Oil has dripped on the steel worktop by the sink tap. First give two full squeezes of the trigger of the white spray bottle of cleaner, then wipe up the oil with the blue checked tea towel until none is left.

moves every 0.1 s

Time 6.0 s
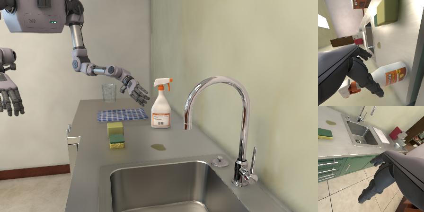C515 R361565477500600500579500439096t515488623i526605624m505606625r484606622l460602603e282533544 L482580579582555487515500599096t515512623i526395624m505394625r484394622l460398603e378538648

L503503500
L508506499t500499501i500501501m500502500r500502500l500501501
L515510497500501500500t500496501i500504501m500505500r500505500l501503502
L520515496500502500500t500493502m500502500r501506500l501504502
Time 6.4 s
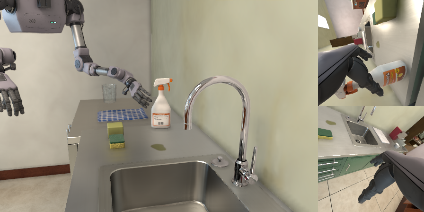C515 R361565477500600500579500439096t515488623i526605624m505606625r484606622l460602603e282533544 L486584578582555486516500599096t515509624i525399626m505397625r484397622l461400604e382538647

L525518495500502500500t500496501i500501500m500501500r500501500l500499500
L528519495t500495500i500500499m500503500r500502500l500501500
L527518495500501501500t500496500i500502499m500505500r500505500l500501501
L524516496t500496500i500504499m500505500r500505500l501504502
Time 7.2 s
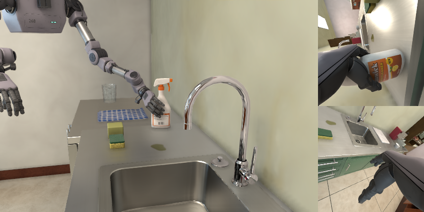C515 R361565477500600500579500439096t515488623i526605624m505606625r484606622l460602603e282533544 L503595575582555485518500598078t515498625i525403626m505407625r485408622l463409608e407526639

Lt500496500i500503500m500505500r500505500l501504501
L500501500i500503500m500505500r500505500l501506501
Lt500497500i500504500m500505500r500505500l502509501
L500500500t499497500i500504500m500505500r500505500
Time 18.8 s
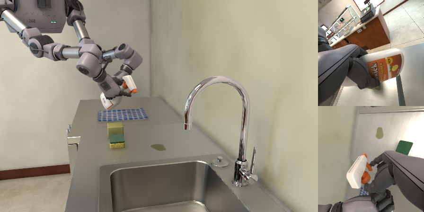C515 R457557544538523590541583462035t513518624i524590628m505544568r489540560l473538555e361509555 L441572565492600496576508564050t515489625i523423626m505425625r487426622l467431609e400523624

Rt503495500i500503500m500500502r500500502l500500501
Rt503486500i501509498m500500504r500500504l500500503
Rt503480500i501513497m500500505r500500505l500500504
Rt501482500i501511497
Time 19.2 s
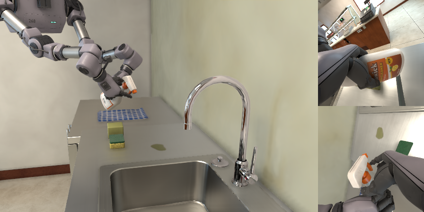C515 R457557544538522590541583462055t516502624i525601626m505544572r489540564l473538558e361509555 L440572565492600496576508564050t515489625i523423626m505425625r487426622l467431609e399523624

Rt499489500m500500502r500500502
Rt499496500m500500501r500500501
Rr500500501
Rt500503500i500498500m500500501
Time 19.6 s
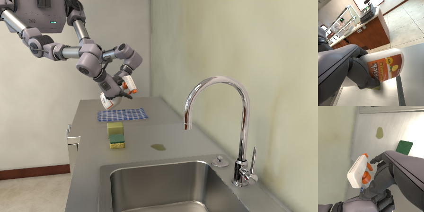C515 R457557544538522590541583462064t515495624i526604625m505544574r489540566l473538559e361509555 L441572565492600496576508564050t515489625i523423626m505425625r487426622l467431609e400523624

Rt500506500i500495501
Ri500495500
Rt500506500
Rt499506500
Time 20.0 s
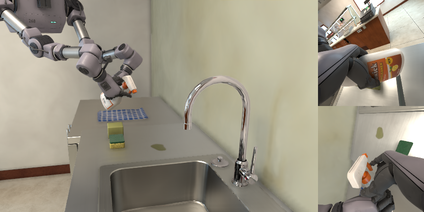C515 R457557544538522590541583462052t516502624i525595627m505544574r489540566l473538559e361509555 L441572565492600496576508564050t515489625i523423626m505425625r487426622l467431609e400523624

Rt499507500i500503498
Rt500506500
Rt500505500i500504498
Rt500505500i501509498
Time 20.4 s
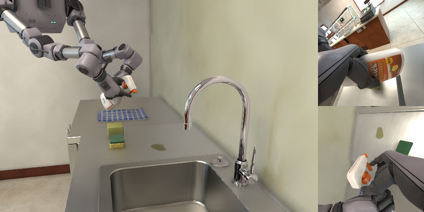C515 R457557544538522590541583462045t515509624i525594628m505544574r489540566l473538559e361509555 L441572565493600496576508564050t515489625i523423626m505425625r487426622l467431609e400523624

Rt500504500
Rt500504500
Rt500503500
hold
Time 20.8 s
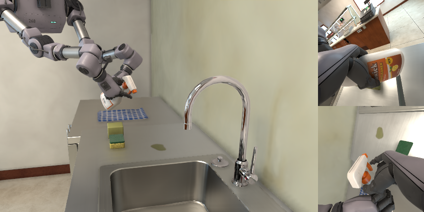C515 R457557544538522590541583462044t515513624i525601626m505544574r489540566l473538559e361509555 L441572565492600496576508564050t515489625i523423626m505425625r487426622l467431609e400523624

Rt500502500
Rt500502500
hold
hold
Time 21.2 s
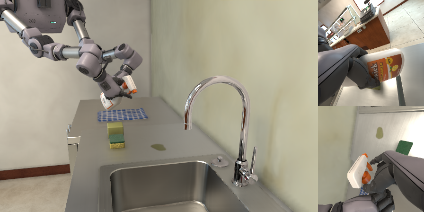C515 R457557544538522590541583462042t515515624i525601626m505544574r489540566l473538559e361509555 L441572565492600496576508564050t515489625i523423626m505425625r487426622l467431609e400523624

Rt500501500
hold
hold
Ri500498501
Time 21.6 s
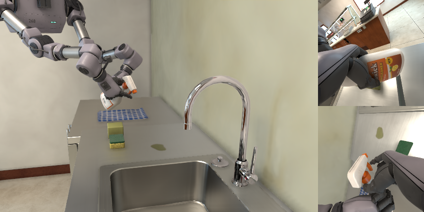C515 R457557544538522590541583462042t515516624i525601626m505544574r489540566l473538559e361509555 L441572565492600496576508564050t515489625i523423626m505425625r487426622l467431609e400523624

Rt501510499i499487503m500500498r500500498l500500499 Lt502465492i499520495m500511497r500503500
Rt500499500i500499500m500499500r500500501l500500501
Rt500495500i500500499r500500501
Rt500505499i500498500r500500501l500499500
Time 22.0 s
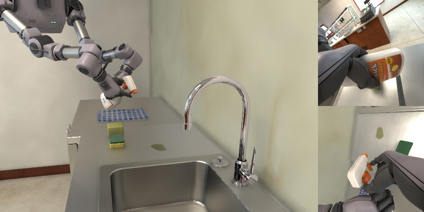C515 R457557544538522590541583462039t515515624i525595627m505543574r489540566l473538560e361509555 L441572565492600496576508564050t515489625i523424626m505425625r487426622l467431609e400523624

Rt501520496i499484502m500500497r500500497l500500497
Rt502532492i498472501
Rt503530492i498473500m500500497r500500497
Rt503529492i499478499m500500497r500500497l500500498
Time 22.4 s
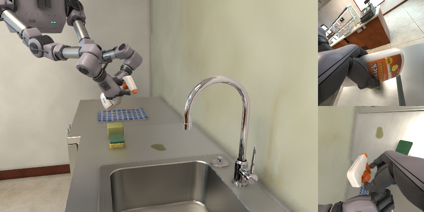C515 R457557544538522590541583462027t515521624i524582629m505543571r489540563l473538557e361509555 L441572565493600496576508564050t515489625i523424626m505425625r487426622l467431609e400523624

Rt503530491i499483498m500500497l500500498
Ri499483498m500500497r500500497l500500498
Rt503530490i499482497m500500497r500500497l500500498
Ri499478496m500500497l500501498 Lt502464492r500504499
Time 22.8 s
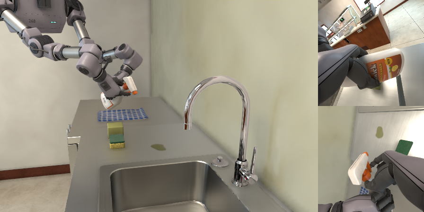C515 R457557544537522590541583463022t514526623i524583628m505543567r489540559l473538554e361509555 L441572565492600496576508564050t514490625i523424625m505425625r487426622l467431609e400523624

Rt502520494i499483498
Rt502506499i500495500m500500501r500500501l500500501
Rt501498501i500502501m500500502
Rt501499500
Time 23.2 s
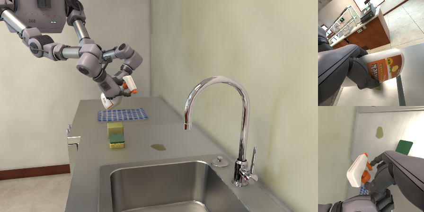C515 R457557544537522590541583462031t513520624i524590628m505543567r489540560l473538554e361509555 L441572565492600496576508564050t514490625i523424625m505425625r487426622l467431609e400523624

Rt502502500i500497501
Rt502502499
Rt502501500i500497501
Rt502495500i500502500m500500502r500500502l500500502 Lt504464492i499519496
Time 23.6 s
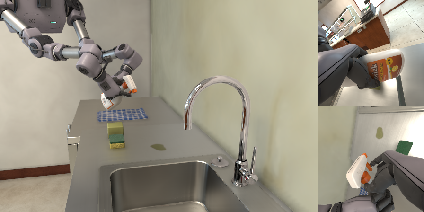C515 R457557544538523590541583462034t513518624i524591628m505543568r489540560l473538555e361509555 L441572565492600496576508564050t514490625i523424625m505425625r487426622l467431609e400523624

Rt503489500i501509498m500500504r500500504l500500503
Rt503484500i501513497m500500505r500500505l500500504
Rt501484500i501512497m500500504
Ri501507498r500500502
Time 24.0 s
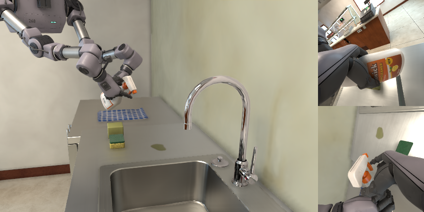C515 R457557544538522590541583462057t516501624i526603625m505543573r489540565l473538559e361509555 L440572565492600496576508564050t515490625i523424626m505425625r487426622l467431609e399523624

R500500499t499493500m500500502r500500501
R499499496t499495501i500501500r500500501l500500501
R497498492t499494500
R495496486t500495500
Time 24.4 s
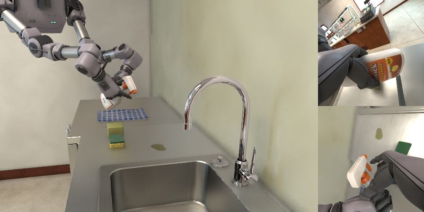C515 R456556541538522590541583462065t515493625i526604625m505543574r489540566l473538560e361509554 L441572565492600496576508564050t515490625i523424626m505425625r487426622l467431609e400523624

R492495480t500496499
R489495473499500499500t500497499 L503498498499499499500
R486495469498501498500t500498499 L507498498498497497500
R484497466496501497500 L512498497497494494500
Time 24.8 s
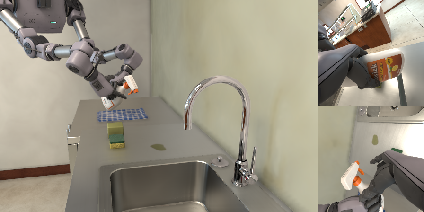C515 R452554531539523589542582460068t515490624i526603625m505543574r489540566l473538560e358509548 L442572565494600495575508565050t515490625i523424626m505425625r487426622l467431609e400523625

R481500464494502496500t500499500 L517498496496492492500
R478501461491503495500t500498500 L522499495494490490500
R476503462488503494500 L526498495493489488500
R473503463486502493500 L527498497493489487500
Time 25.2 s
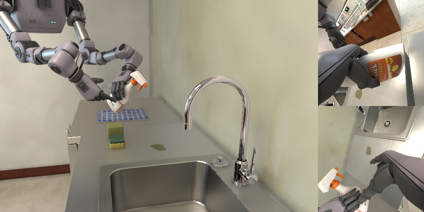C515 R441556513544534583547570447071t515488623i526603625m505543574r489540566l473538560e350515543 L453572562512598486565503576050t515490625i523424626m505425625r487426622l467431609e399525628

R471501464486502493500 L529498498493489487500
R473499468487502494500 L529499500493489487500
R477499475489501496500 L529498502494489486500
R483499483492501497500 L530498504494489485500
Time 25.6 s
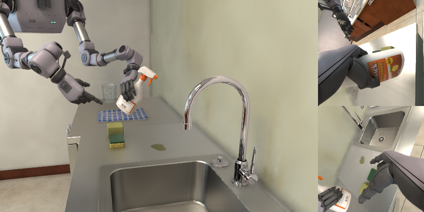C515 R430556500549545575550555434071t515488623i526603625m505543574r489540566l473538560e338522541 L466573562533592481551499586050t515490625i523424626m505425625r487427622l467431609e397528632

R489499489495500498500 L530499505494490485500
R496499496498500499500 L529500507494491485500
L530500508494491484500
L529501510495490484500
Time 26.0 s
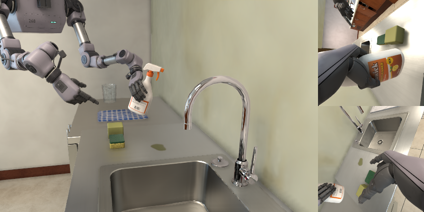C515 R428556498550546573551553432071t515488623i526603625m505543574r489540566l473538560e335523540 L480573565555581479538497592050t516490625i523424626m505425625r487427622l467431609e396530636

L527501510495491485500
L527501512495491484500
L527500513495491484500
L524502513496492485500
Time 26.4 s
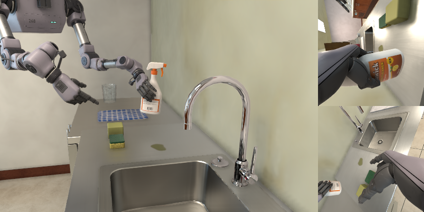C515 R428556498550546573551553432071t515488623i526603625m505543574r489540566l473538560e335523540 L492574571574565483525498597050t516490625i523424626m505425625r487427622l467431609e395532640

L522505512496493486500
L519513510497495488500
L517521508498497492500t500464492r500503500
L514528504499498496500
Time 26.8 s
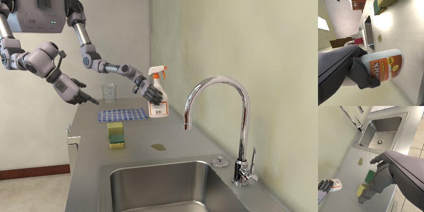C515 R428556498550546573551553432071t515488623i526603625m505543574r489540566l473538560e335523540 L499580574583554485518499598050t516490625i523423626m505425625r487427622l467431609e396532643

L511531501
L507528499
L505523500
L503515500
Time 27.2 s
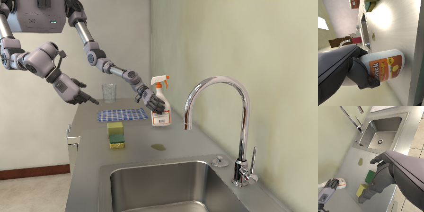C515 R428556498550546573551553432071t515488623i526603625m505543574r489540566l473538560e335523540 L503593575584552486517499599050t515490625i523424626m505425625r487427622l467431609e404528640

L502509500
L501505500
L501503500
L500502500
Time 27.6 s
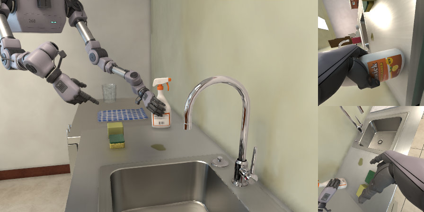C515 R429556498550546573551553432071t515488623i526603625m505543574r489540566l473538560e335523540 L503595575584552486517499598050t515490625i523424626m505425625r487426622l467431609e407526639

hold
hold
L500502500t501473495i500515497m500508497r500503499
Lt500491499i500505499m500503499r500501500
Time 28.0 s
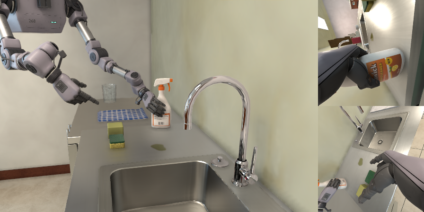C515 R429555498550546573551553432071t515488623i526603625m505543574r489540566l473538560e335523540 L503596575584553486517499598051t515490625i523424626m505425625r487427622l467431609e408525639

Lt501500500i500499500m500499500r500499500l500499500
Lt501500500
Lt500499500i500499500m500499500r500498500l500498500
Lt500499500i500499500m500499500
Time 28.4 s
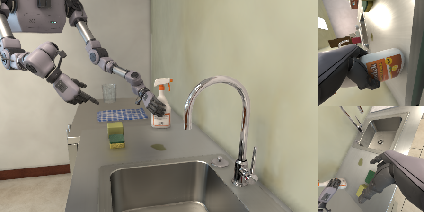C515 R429556498550546573551553432071t515488623i526603625m505543574r489540566l473538560e335523540 L503596575584552486517499598054t515492624i523422626m505424625r487425622l467430609e408525639

Lt500502500i500497500m500497500r500497500l499497500
Lt500503500i501493500m500493500r499492500l498492500
Lt500505500i501492500m500490500r499489500l497488500
Lt500505500i501491500m500489500r499488499l497484499
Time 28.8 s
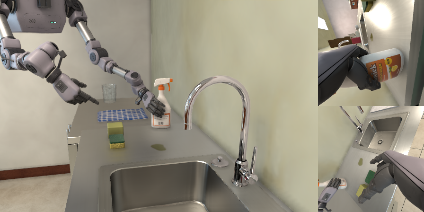C515 R429556498550546573551553432071t515488623i526603625m505543574r489540566l473538560e335523540 L503596575584553486518499598064t515495624i524416626m505417625r486418622l465422610e408525639

Li501493500m500491500r499490499l497487499
hold
L499499500r500498500
L496497500t500503500i500496500m500496500r500496500l499497499
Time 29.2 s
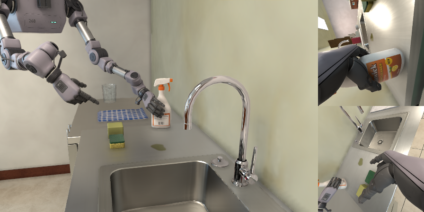C515 R429555498550546573551553432071t515488623i526603625m505543574r489540566l473538560e335523540 L503596575584552486518499598075t515499624i525409626m505408625r485408621l463409608e407526639

L492494501t500501500i500498500m500498500r500498500l500498499
L484490503t500504500i500495500m500495500r500495500l499496498
L477484504t500502500i500498500m500498500r500498500l500498499
L471480504t500505500i500495500m500495500r500495500l499497499
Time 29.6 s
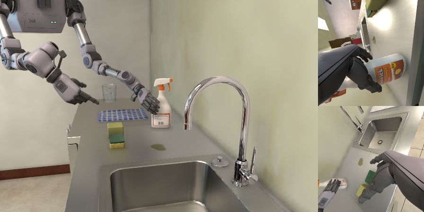C515 R428556498550546573551553432071t515488623i526603625m505543574r489540566l473538560e335523540 L495590576584553486518498598084t514503624i525404626m505404625r485404622l462405607e397532643

L469477505t501507500i501493500m500493500r499493500l499495498
L470477505t501509499i501491499m500490500r499491500l499493497
L474481505
L482487503t500503499
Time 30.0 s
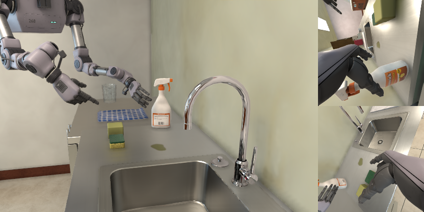C515 R429556498550546573551553432071t515488623i526603625m505543574r489540566l473538560e335523540 L483581578584553486518498598096t515512623i526396625m505394626r484394622l461400604e381538647

L488492502r500499500
L495496501
hold
hold
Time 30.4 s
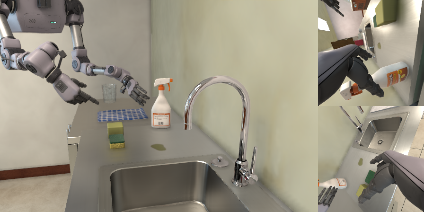C515 R429555498550546573551553432071t515488623i526603625m505543574r489540566l473538560e335523540 L481580579584553486518498598096t515512623i526396625m505394625r484394622l461399604e377539648

hold
hold
hold
hold
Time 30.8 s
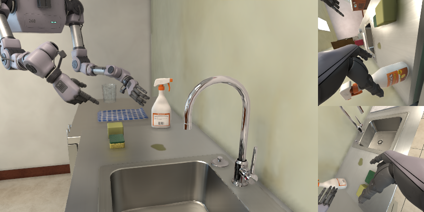C515 R429555498550546573551553432071t515488623i526603625m505543574r489540566l473538560e335523540 L481580579584552486518499598096t515512623i526396625m505394625r484394622l461399604e377539648

hold
hold
hold
hold
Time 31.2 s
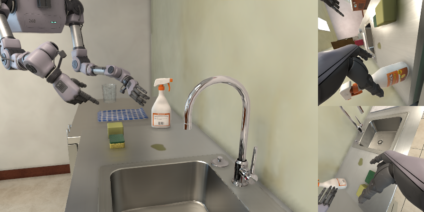C515 R429555498550546573551553432071t515488623i526603625m505543574r489540566l473538560e335523540 L481580579584552486518499598096t515512623i526396625m505394625r484394622l461399604e377539648

hold
hold
hold
hold
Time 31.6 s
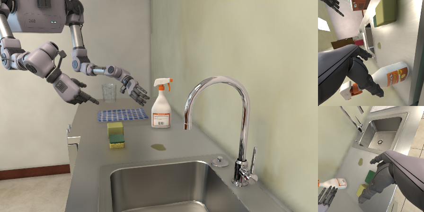C515 R429555498550546573551553432071t515488623i526603625m505543574r489540566l473538560e335523540 L481580579584552486518499598096t515512623i526396625m505394625r484394622l461399604e377539648

hold
hold
hold
hold
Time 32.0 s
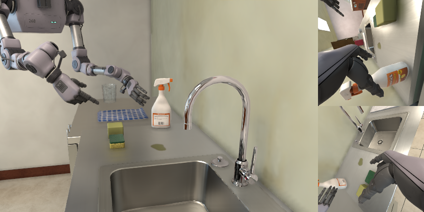C515 R429555498550546573551553432071t515488623i526603625m505543574r489540566l473538560e335523540 L481580579584552486518499598096t515512623i526396625m505394625r484394622l461399604e377539648

hold
hold
hold
hold
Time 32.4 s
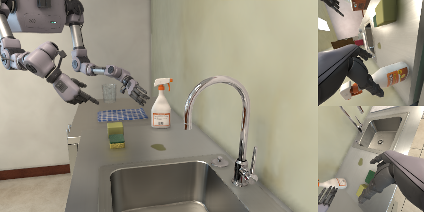C515 R429555498550546573551553432071t515488623i526603625m505543574r489540566l473538560e335523540 L481580579584552486518499598096t515512623i526396625m505394625r484394622l461399604e377539648

hold
hold
hold
hold
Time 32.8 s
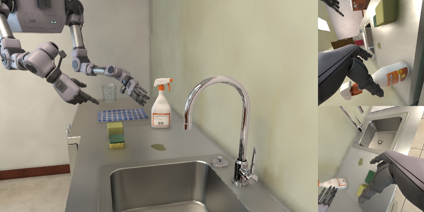C515 R429555498550546573551553432071t515488623i526603625m505543574r489540566l473538560e335523540 L481580579584552486518499598096t515512623i526396625m505394625r484394622l461399604e377539648

L498502502500499501500i500499500m500501500r500501500
L497505506500497504500t500498501i500501500m500502500r500502500l500499500
L494510511499495507500
L491514516498493510500m500502500r500502500l500501500
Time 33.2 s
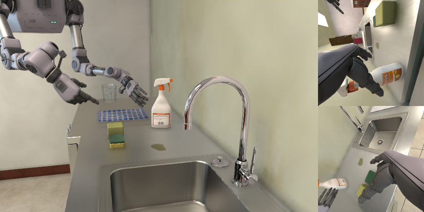C515 R429555498550546573551553432071t515488623i526603625m505543574r489540566l473538560e335523540 L479583582580559490512501599096t515511624i526397625m505395625r484396622l460399604e376539649

L488517521497491513500r500501500
L487519524497489514500i500501500r500501500l500499500
L487519525497488514500t500498501i500502501r500501500l500500501
L487518524497488514500t500493502i500505502m500502500r500502500l500502501
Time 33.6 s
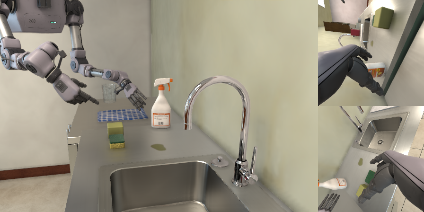C515 R429555498550546573551553432071t515488623i526603625m505543574r489540566l473538560e335523540 L473592593567574499495506600096t515509624i526398625m505396625r484397622l461399604e373540654

L487517525497487513500t500498501i500501501l500501501
L487515524497487513500t500496501i500503500m500501500r500502500l500501501
L486515524497487513500t500502499i500497499m500501500
L486514524498486512500t500500499i500499499m500502500r500502500
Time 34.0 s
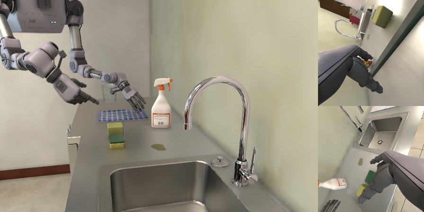C515 R429555498550546573551553432071t515488623i526603625m505543574r489540566l473538560e335523540 L467599604551586507474508596091t516506625i525402627m505398625r484399622l461402605e369541660

L486513524498485511500t500496501r500501500
L486512524497485511500t500499500i500496499m500501500r500501500l500499499
L486511525497484510500i500497499m500502500r500501500l500501501
L487509524498484509500t499500499m500503500r500502500l500500501
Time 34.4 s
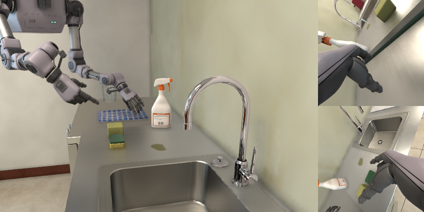C515 R429555498550546573551553432071t515488623i526603625m505543574r489540566l473538560e335523540 L460604615534593513451506587089t516504625i525401626m505400625r485401622l461402605e365541666

L486510524497484509500i500501499
L488508524497484509500t500499500i500502499m500502500r500502500
L488507524497483508500t500498500i500499500l500502501
L488507524498483507500t500493501i500501501m500502500r500502500l500502501
